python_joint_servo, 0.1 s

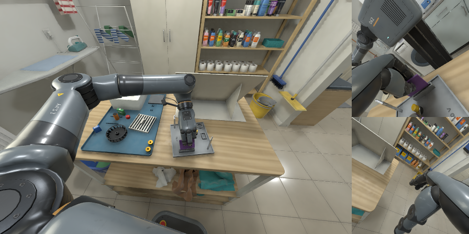R joints 6 81 52 103 -94 111 -172, 380 -419 372, 1 0 -100, 100 0 1, 96, tips 17 -13 122, 29 106 123, 6 107 125, -18 107 121. L joints 80 53 -76 99 144 -88 -103, 413 48 78, -22 -19 -96, 91 32 -27, 0, tips 16 -41 123, 24 -55 125, 6 -56 124, -14 -43 56. Torso joints 594. Base. Head 15 45. Camera 129 20 511, 68 18 -71, 25 -97 0
right.servo_j([0.113, 1.416, 0.905, 1.804, -1.640, 1.945, -3.005])
right.gripper.move(0.096)
right.move_thumb(0.017, -0.013, 0.122)
right.move_index(0.029, 0.106, 0.123)
right.move_middle(0.006, 0.107, 0.125)
right.move_ring(-0.018, 0.107, 0.121)
left.servo_j([1.390, 0.919, -1.318, 1.727, 2.509, -1.544, -1.805])
left.gripper.move(0.000)
left.move_thumb(0.016, -0.041, 0.123)
left.move_index(0.024, -0.055, 0.125)
left.move_middle(0.006, -0.056, 0.124)
left.move_ring(-0.014, -0.043, 0.056)
torso.move(0.594)
base.move(0.000, 0.000, 0.000)
head.move(0.254, 0.790)

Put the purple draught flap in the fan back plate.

right.move_index(0.029, 0.106, 0.124)
left.servo_j([1.384, 0.913, -1.320, 1.719, 2.508, -1.545, -1.805])
left.move_thumb(0.021, -0.065, 0.112)
left.move_index(0.023, -0.042, 0.119)
left.move_middle(0.006, -0.042, 0.118)
left.move_ring(-0.013, -0.043, 0.056)
